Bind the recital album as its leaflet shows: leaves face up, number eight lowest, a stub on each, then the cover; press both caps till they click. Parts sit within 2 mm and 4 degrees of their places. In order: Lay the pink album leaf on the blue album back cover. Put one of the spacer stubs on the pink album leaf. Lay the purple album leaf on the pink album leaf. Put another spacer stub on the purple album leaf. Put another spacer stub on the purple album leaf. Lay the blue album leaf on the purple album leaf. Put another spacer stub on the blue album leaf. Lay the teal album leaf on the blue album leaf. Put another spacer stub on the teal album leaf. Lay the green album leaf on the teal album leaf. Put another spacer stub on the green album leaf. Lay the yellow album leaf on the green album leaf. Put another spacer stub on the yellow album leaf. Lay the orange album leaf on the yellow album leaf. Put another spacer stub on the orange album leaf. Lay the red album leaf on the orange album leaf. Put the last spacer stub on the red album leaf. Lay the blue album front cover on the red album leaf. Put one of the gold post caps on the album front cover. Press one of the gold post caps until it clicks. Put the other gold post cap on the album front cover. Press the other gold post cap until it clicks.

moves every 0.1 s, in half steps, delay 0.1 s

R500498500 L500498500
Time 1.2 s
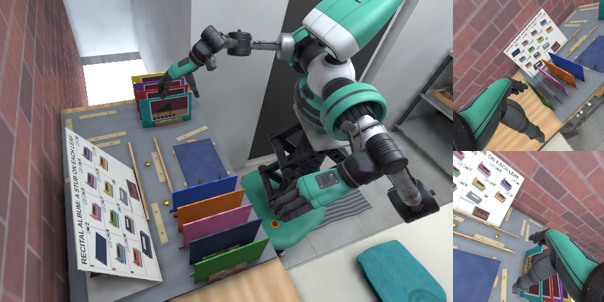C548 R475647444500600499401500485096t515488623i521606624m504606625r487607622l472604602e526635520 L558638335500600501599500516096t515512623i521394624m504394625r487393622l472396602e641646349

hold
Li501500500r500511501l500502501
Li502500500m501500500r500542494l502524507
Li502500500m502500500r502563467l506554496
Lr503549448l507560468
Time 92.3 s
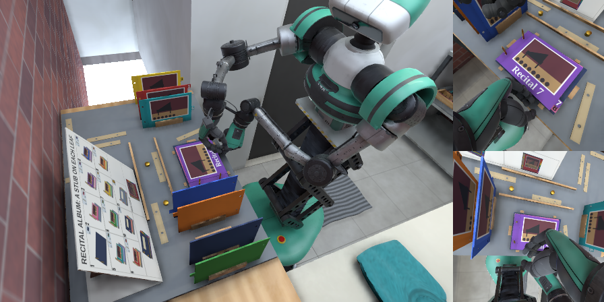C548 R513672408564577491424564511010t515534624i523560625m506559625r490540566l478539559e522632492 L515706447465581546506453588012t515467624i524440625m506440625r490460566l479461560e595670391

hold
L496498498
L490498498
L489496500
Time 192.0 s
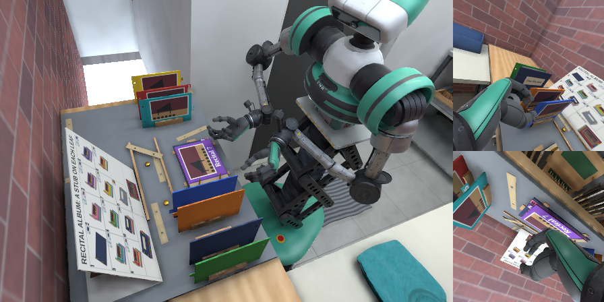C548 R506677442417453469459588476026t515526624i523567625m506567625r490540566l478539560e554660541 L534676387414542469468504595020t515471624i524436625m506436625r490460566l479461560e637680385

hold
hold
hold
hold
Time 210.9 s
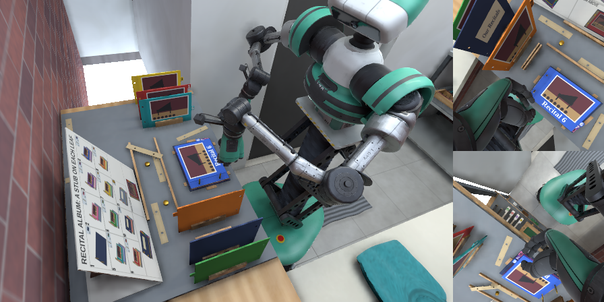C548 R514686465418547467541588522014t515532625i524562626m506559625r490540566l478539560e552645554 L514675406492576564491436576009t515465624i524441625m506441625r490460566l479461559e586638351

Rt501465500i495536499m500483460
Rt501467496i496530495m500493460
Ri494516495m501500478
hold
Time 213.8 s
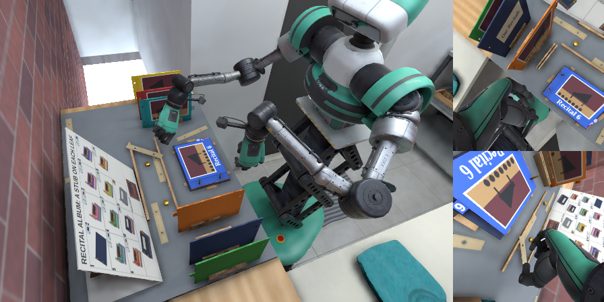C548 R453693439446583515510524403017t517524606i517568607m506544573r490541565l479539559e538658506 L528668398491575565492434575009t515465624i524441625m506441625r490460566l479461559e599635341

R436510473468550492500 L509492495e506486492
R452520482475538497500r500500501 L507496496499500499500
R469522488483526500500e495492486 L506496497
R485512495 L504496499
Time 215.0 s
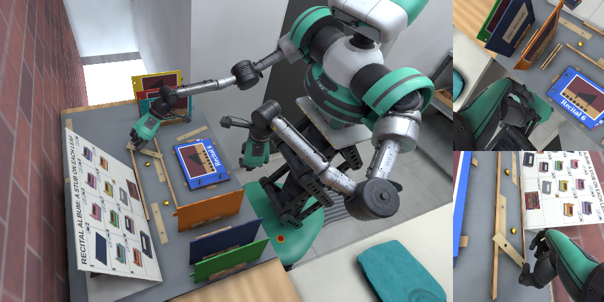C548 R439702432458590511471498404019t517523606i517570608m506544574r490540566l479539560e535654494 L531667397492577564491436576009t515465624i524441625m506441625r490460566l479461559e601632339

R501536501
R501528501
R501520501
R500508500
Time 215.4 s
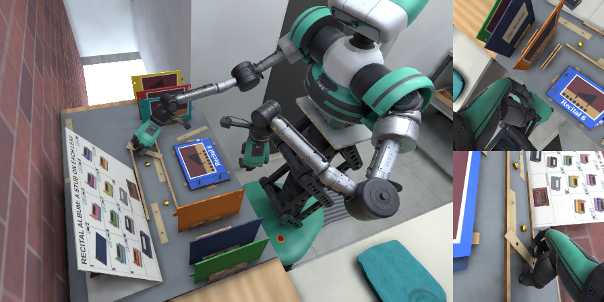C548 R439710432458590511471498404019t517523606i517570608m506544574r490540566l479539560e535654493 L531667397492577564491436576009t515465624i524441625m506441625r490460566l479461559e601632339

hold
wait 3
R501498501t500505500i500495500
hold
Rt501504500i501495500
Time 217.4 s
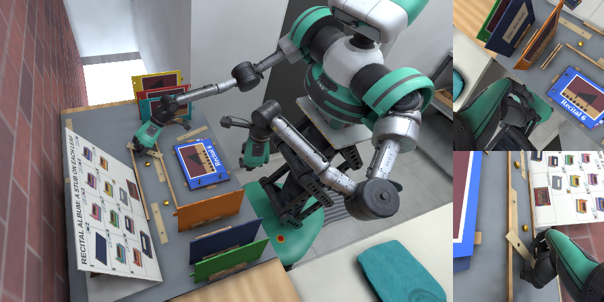C548 R439710432458590511471498404009t517530607i518562608m506544567r490540560l479540554e535654492 L531667397492577564491436576009t515465624i524441625m506441625r490460566l479461559e601632339

R500490500 L502488517505522514500
R500484500t500502498 L504484527509538524500
R503482500r499501499 L505480534512552533500
R503480500 L504480530512560538500
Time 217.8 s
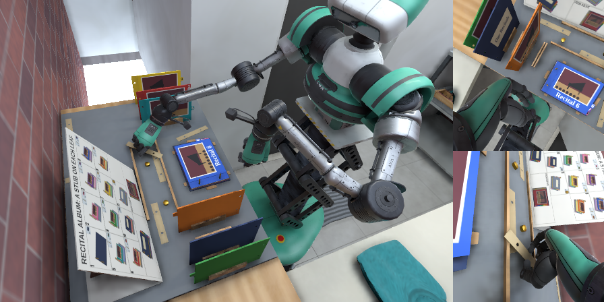C548 R438709432458590511471498404008t518530607i518562609m506544565r490541559l479541553e535654493 L532665401496572569516432572009t515465624i524441625m506441625r490460566l479461560e603633338

R501480499 L501484521509564538500
R503480497 L497488511505564540500
R506480497500498500500 L494492500501564538500
R513480496499496499500 L493494493496566537500e529496489
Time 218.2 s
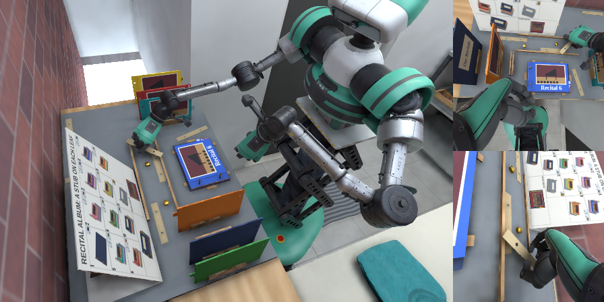C548 R439705432457590511471498404008t518530607i518562609m506544565r490542558l478541553e535655494 L532662405509569571565441549009t515465624i524441625m506441625r490460566l479461559e611634335

R520480492499496499500 L492500489492566535500
R527482488499494499500 L490502484488564537500
R534484484499492496500 L493502481485564536500
R536484482497492494500 L493502481482564534500
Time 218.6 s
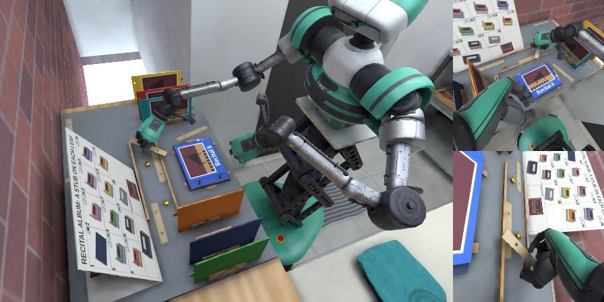C548 R444701430458590508475497403008t518530607i518562609m506544565r490542558l478541553e537657496 L531662402522579558593465512009t515465624i524441625m506441625r490460566l479461559e615633334

R539486482497490494500 L493504481479564533500
R539488482499490496500 L493504481478564535500
R540490481499490496500 L495506480475564535500
R540490481497488494500i501494497 L496506482474562533500
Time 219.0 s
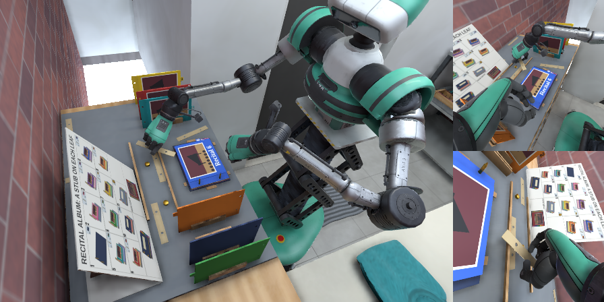C548 R452699426461592504482497402008t518530607i518562609m506544565r490542558l478541553e539659498 L529664397522592533594488469009t515465624i524441625m506441625r490460566l479461560e615633334

R540490481499488493500 L496504482472562532500
R537490481500488492500 L499506482471562533500
R539490480499488493500 L499508482468560533500
R539492480499488493500 L499508482465560533500e504492496
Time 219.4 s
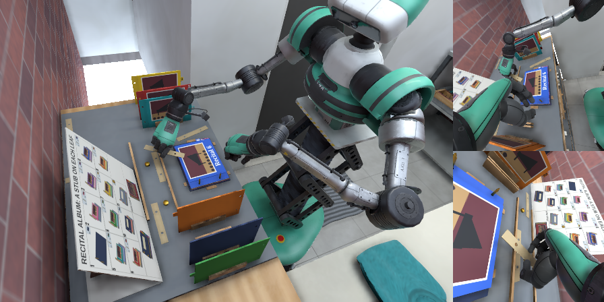C548 R461697421465594500490497401008t518530607i518562609m506544565r490542558l478541553e541661498 L528666392507600505572499430009t515465624i524441625m506441625r490460566l479461559e614633334

R540492481500486492500 L500508483465560533500
R539492480502486490500 L502508482465558533500
R539494480502486490500 L502510482464556532500
R539492480500486492500 L503512483461554532500
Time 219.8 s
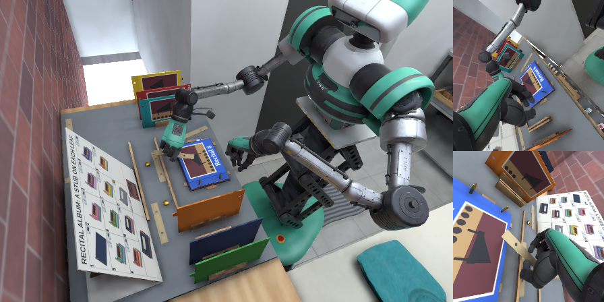C548 R470696417471596497500497400008t518530607i518562609m506544565r490542558l478541553e541662498 L527668387478596482536491407009t515465624i524441625m506441625r490460566l479461559e615632333

R540492478502486490500 L503512483460554533500
R540494478503486492500 L503512483457552533500
R539492480503484492500e490492501 L503512483455550534500
R539492482502484490500e487490504 L505512485453548534500
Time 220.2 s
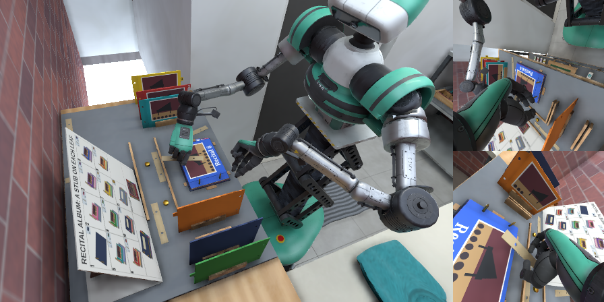C548 R479695412477597496511498401008t518530607i518562609m506544565r490542558l478541553e542662496 L526671383446578469503465406009t515465624i524441625m506441625r490460566l479461560e620631332

R539494482502486490500e494494494 L505512487451546533500
R539492480503486492500t499502499m500501500e497494491 L506512494450542534500
R539492480503486494500e492490497 L507512499447536537500
R539494480502486493500e493492498 L510510504444528537500
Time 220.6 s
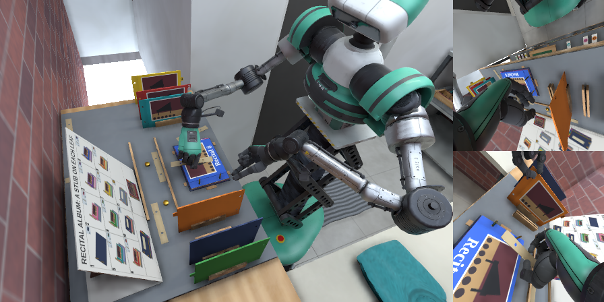C548 R487694407484599496522499403009t518530607i518562609m506544565r490542558l478541553e540660495 L526673380418547468489432428010t515465624i524441625m506441625r490460566l479461560e627629331

R540494481502486493500 L511506514447520537500
R539494482500488494500 L514504526448514536500
R539494482500488497500 L513500534453506534500
R537496484499490499500e497498503 L515496544455500534500
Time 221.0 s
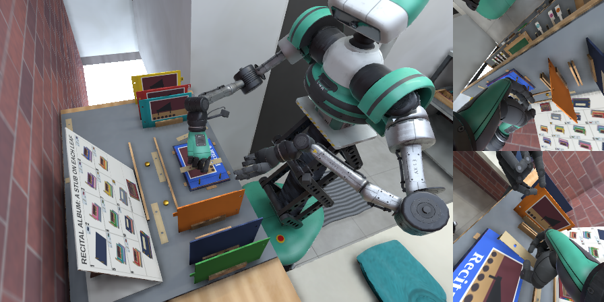C548 R496693403488599495532499405009t517530607i518562609m506545565r490542558l478541553e539659494 L528674384405510470502407462010t515465624i524441625m506441625r490460566l479461560e630634332

R531498487499492499500e494496508 L517494553455494537500
R524502491499494499500i501494497e500502506 L520490564454488539500
R521506491 L522488575455484540500
R514506495499498501500 L524486574461482537500
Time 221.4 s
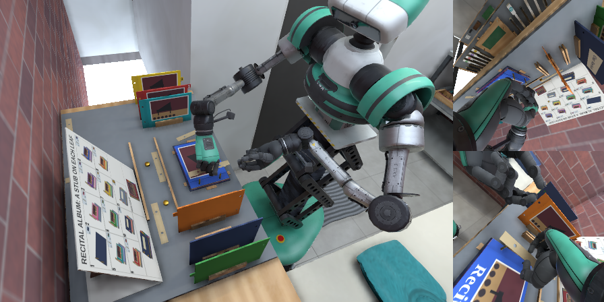C548 R503694400489599494537498407009t517530607i518562608m506545565r490542558l478541553e538658495 L532671396409474468529404496010t515465624i524441625m506441625r490460566l479461560e624649340

R509508497499498501500i501495497 L520486564468484530500
L513490543478490521500
R501500499 L507496519
hold
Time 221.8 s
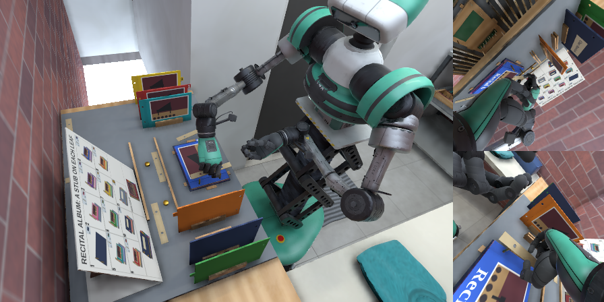C548 R504695400488599493538498408009t517529607i518562608m506545565r490542558l478541553e539659495 L536668408419450468546413518010t515465624i524441625m506441625r490460566l479461560e616663354

L500498500
R500498500
hold
hold
hold
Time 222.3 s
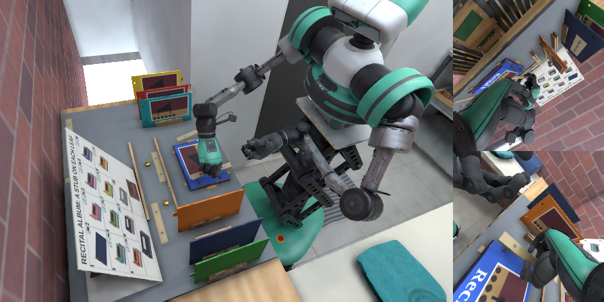C548 R504695400488599493538498408009t517529607i518562608m506545565r490542558l478541553e539659495 L536668408419450468546413518010t515465624i524441625m506441625r490460566l479461560e615663355

R499510499498500507500
R500520497495500513500
R500522497494500511500
R500518500496500510500
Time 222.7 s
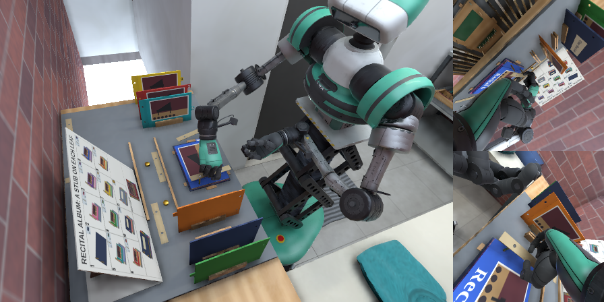C548 R504698399483598491538498408009t517529607i518562608m506545565r490542558l478541553e540661496 L536668408419450468546413518010t515465624i524441625m506441625r490460566l479461560e615663355

R500516500
R500514500
hold
hold
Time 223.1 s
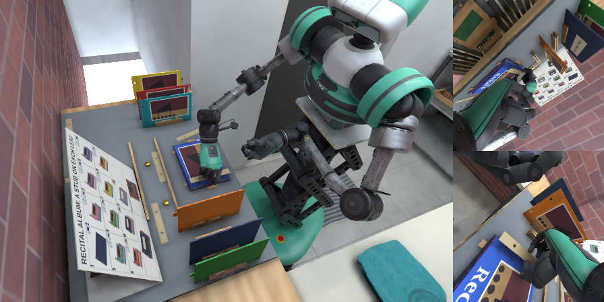C548 R504702399479597490538498408009t517529607i518562608m506545565r490542558l478541553e542662497 L536668408419450468546413518010t515465624i524441625m506441625r490460566l479461560e615663355

hold
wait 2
R501502499
R501504499t499503497i501495498
R501508499
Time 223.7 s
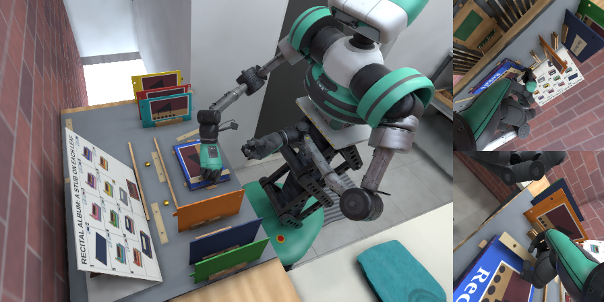C548 R504703399479597490538498408009t517529607i518562608m506545565r490542558l478541553e542662497 L536668408419450468546413518010t515465624i524441625m506441625r490460566l479461560e615663355

R500512500
R500518500
R501520501
R501512501
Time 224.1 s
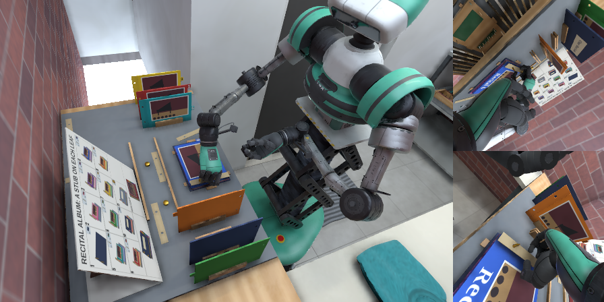C548 R504706399479597490538498408009t517530607i518562609m506545565r490542558l478541553e543663497 L536668408419450468546413518010t515465624i524441625m506441625r490460566l479461560e615663355

hold
hold
R500498500t500502498i501496498
Rt500501499i500499499
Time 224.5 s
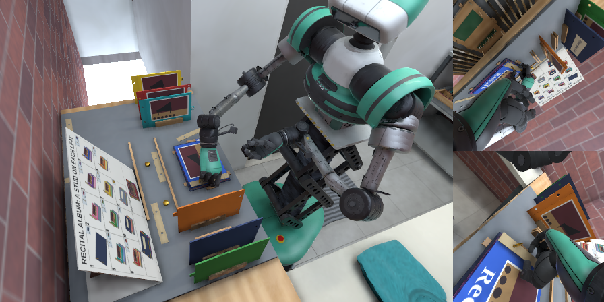C548 R504707399479597490538498408009t517530607i518562609m506545565r490542558l478541553e543663497 L536668408419450468546413518010t515465624i524441625m506441625r490460566l479461560e615663355

Rt500499500i500501500
Rt500498500i500501500
Rt500497500i500502500
Rt500494500i499507499m500499504r500499502l500499502
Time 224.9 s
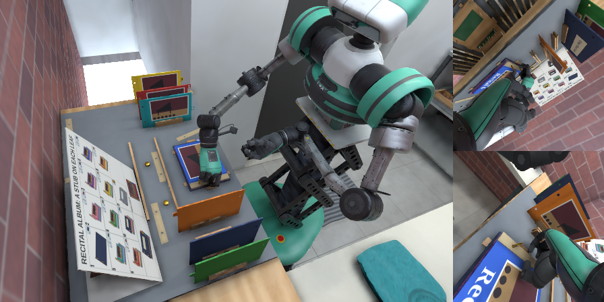C548 R504707399479597490538498408011t517529607i518563609m506545565r490542558l478541553e543663497 L536668408419450468546413518010t515465624i524441625m506441625r490460566l479461560e615663355

Rt500496500m500500506r500499504l501498503
Rm500500506l501498503
R500494500i500501500m500500505r500500504l501499503
R500478500m500499503r500501503
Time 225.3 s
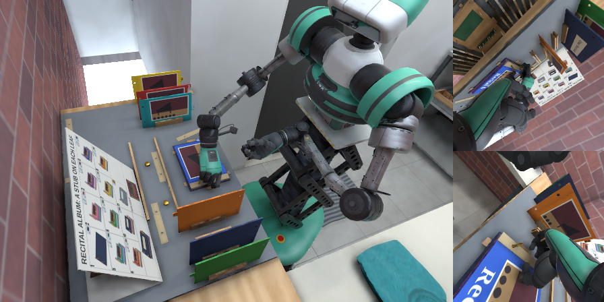C548 R504707399479597490538498408018t517524607i517570608m506544571r490540562l479539556e543663497 L536668408419450468546413518010t515465624i524441625m506441625r490460566l479461560e615663355

R500460500m500499502r500500502l500500502
R500446500r500500502
R500438500l500500501
R501428501l500501501
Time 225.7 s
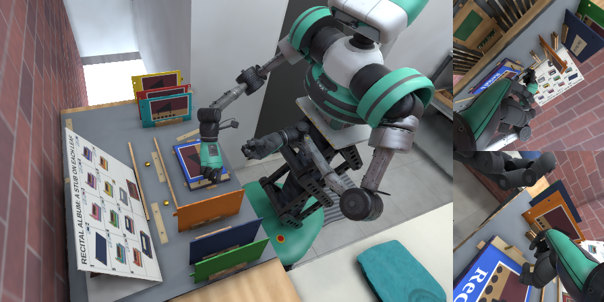C548 R504698399479597489538498408018t517524607i517570608m506543574r490541565l478538558e541662497 L536668408419450468546413518010t515465624i524441625m506441625r490460566l479461560e615663355

R500424500
R500434500
R501454499501500499500
R500476500
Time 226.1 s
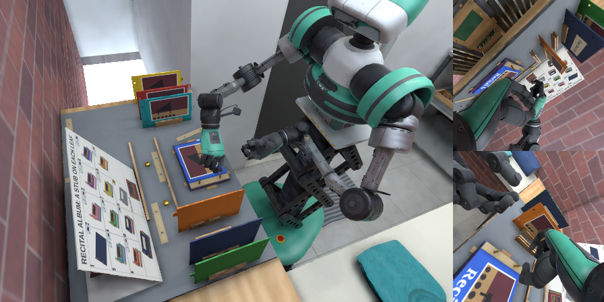C548 R504684399479597489538498408018t517524607i517570608m506543574r490541566l478539559e538658497 L536668408419450468546413518010t515465624i524441625m506441625r490460566l479461560e615663355

R500490500
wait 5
R501498499
hold
hold
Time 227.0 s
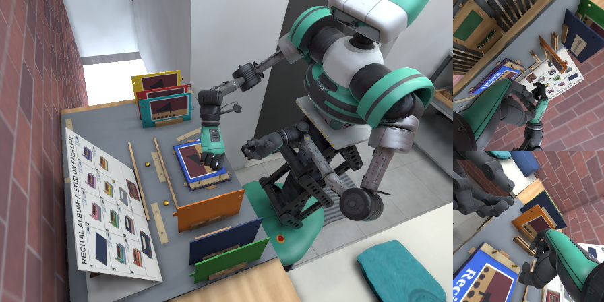C548 R504682399480597490538498408018t517524607i517570608m506543574r490541566l478539559e537657496 L536668408419450468546413518010t515465624i524441625m506441625r490460566l479461560e615663355

hold
R500498500t500500501i500501502m500500501
Rt501495509i500508511m499501512
Rt502482516i501522517m498510532
Rt499471515i504528513m499539546
Rt498471506i505524504m501559535
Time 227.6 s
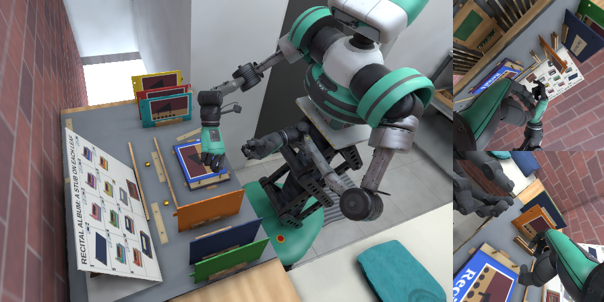C548 R504682398480597490538498408031t518517617i517581621m506544590r490541566l478539559e537657496 L536668408419450468546413518010t515465624i524441625m506441625r490460566l479461560e615663355

Ri505512500m502543516
Rt498492498i503505499m502524501
Rm500510500
Rt499499500
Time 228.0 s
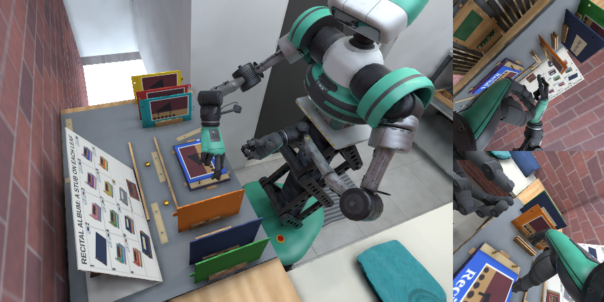C548 R504682398480597490538498408096t516489623i523605624m506600626r490541566l478539559e537657496 L536668408419450468546413518010t515465624i524441625m506441625r490460566l479461560e615663355

Rm500503500
hold
R501496501499510499500t500511501i500494501m500495499 L499500499t500507500i500494500m500494500
R503492503499524499500t500512502i500489502m500489500 L499504499t500508500i500492500m500492500
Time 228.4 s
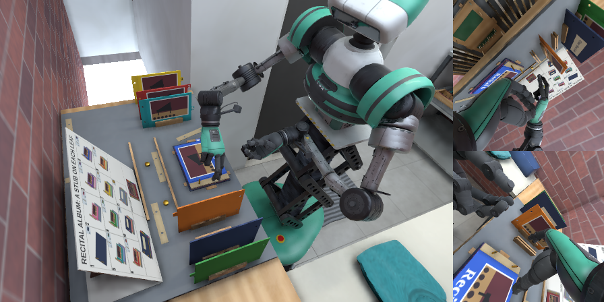C548 R504682398480597490538498408096t515487623i523606624m506606626r490541566l478539559e537657496 L536668408419450468546413518010t515465624i524441625m506441625r490460566l479461560e615663355

R504488507499540499500t500512501i500487501m500488500 L497508497
R508484511497556497500t500511500i500489500m500488500 L496512498
R510484516494564497500t500511500i500490500m500488500 L494516497499500501500
R512484519492566497500t500510500i500490500m500488500 L494520497499502501500e499496499
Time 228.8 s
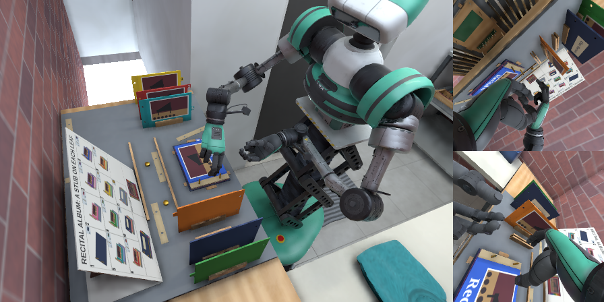C548 R505680400479598494510496401074t515503625i523591626m506592625r490541566l478539559e540660499 L535670408419450468546413518025t515473624i524433625m506433625r490460566l479461560e616664355

R515486524490568498500t500511500i500490500m500488500 L496524496e499496499
R518488530487568501500t500510500i500490500m500488500 L496526496
R519490537483566505500t500509500i500488500m500488500 L494530500501502501500
R517492544480564508500t500509500i500487500m500488500 L494532503
